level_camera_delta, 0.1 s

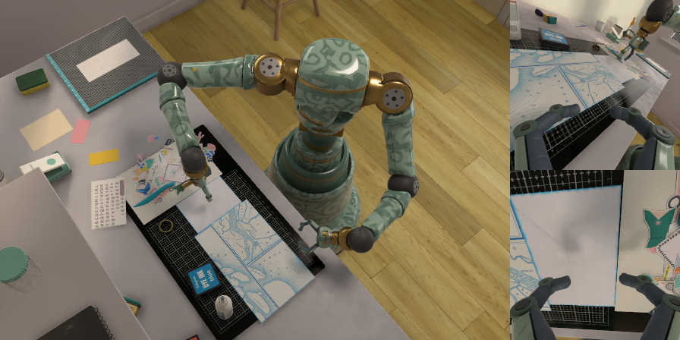R -151 1328 666, 5 100 -5, -62 7 78, 44, tips 0 -28 85, 0 27 85. L 119 1287 512, -92 34 20, 7 -36 93, 26, tips 0 19 85, 0 -18 84. Camera 1364, 0 87 49, 100 0 0

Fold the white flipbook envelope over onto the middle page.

R500500500500500500501t500500500i500500500 L446524494513497467500t500500500i500500500
